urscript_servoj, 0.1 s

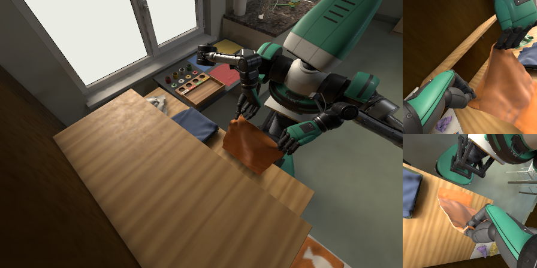R joints 113 52 -71 121 108 -94 -84, 416 -120 359, 70 -4 -71, -62 45 -64, 0, tips 15 41 125, 21 49 125, 5 50 125, -13 47 122, -28 49 110. L joints 97 66 -64 138 71 -65 46, 428 81 346, 27 -18 -95, -80 52 -32, 0, tips 12 -48 122, 21 -44 124, 5 -53 127, -12 -47 122, -28 -49 109. Torso joints 226. Base. Camera 879 112 949, -41 -41 -81, -65 76 -6
servoj([1.9711, 0.9024, -1.2433, 2.1117, 1.8775, -1.6377, -1.4734]) # right
rq_move(255) # right
set_thumb([0.015, 0.041, 0.125]) # right
set_index([0.021, 0.049, 0.125]) # right
set_middle([0.005, 0.050, 0.125]) # right
set_ring([-0.013, 0.047, 0.122]) # right
set_little([-0.028, 0.049, 0.110]) # right
servoj([1.6989, 1.1462, -1.1130, 2.4164, 1.2464, -1.1370, 0.7956]) # left
rq_move(255) # left
set_thumb([0.012, -0.048, 0.122]) # left
set_index([0.021, -0.044, 0.124]) # left
set_middle([0.005, -0.053, 0.127]) # left
set_ring([-0.012, -0.047, 0.122]) # left
set_little([-0.028, -0.049, 0.109]) # left
set_torso([0.226])
set_base([0.000, 0.000, 0.0000])

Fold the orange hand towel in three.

servoj([1.9485, 0.9086, -1.2781, 2.1067, 1.8236, -1.5980, -1.5129]) # right
set_thumb([0.022, 0.086, 0.096]) # right
set_index([0.018, 0.023, 0.111]) # right
set_middle([0.005, 0.038, 0.118]) # right
set_ring([-0.012, 0.047, 0.122]) # right
set_little([-0.028, 0.048, 0.110]) # right
servoj([1.6695, 1.1450, -1.1604, 2.3958, 1.1734, -1.0779, 0.7915]) # left
set_thumb([0.022, -0.084, 0.098]) # left
set_index([0.018, -0.023, 0.111]) # left
set_middle([0.005, -0.036, 0.118]) # left
set_ring([-0.013, -0.047, 0.122]) # left
